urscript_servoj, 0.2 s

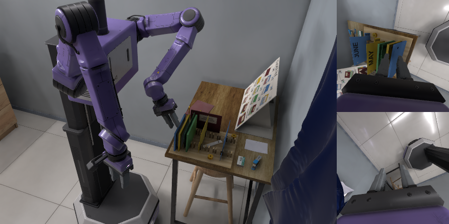R joints 158 14 -28 140 -1 -17 -91, 298 -380 201, 0 0 -100, -94 35 0, 40. L joints 109 8 48 130 -106 -78 -114, 356 36 146, 48 0 -88, -88 1 -48, 23. Torso joints 813. Base. Camera 659 -935 992, -26 75 -61, 94 33 1
servoj([2.7562, 0.2419, -0.4834, 2.4401, -0.0212, -0.2939, -1.5824]) # right
rq_move(146) # right
servoj([1.9063, 0.1374, 0.8383, 2.2741, -1.8508, -1.3601, -1.9851]) # left
rq_move(192) # left
set_torso([0.813])
set_base([0.000, 0.000, 0.0000])

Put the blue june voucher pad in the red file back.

servoj([1.8938, 0.1301, 0.8296, 2.2641, -1.8636, -1.3578, -1.9793]) # left
set_base([0.000, 0.000, 0.0003])
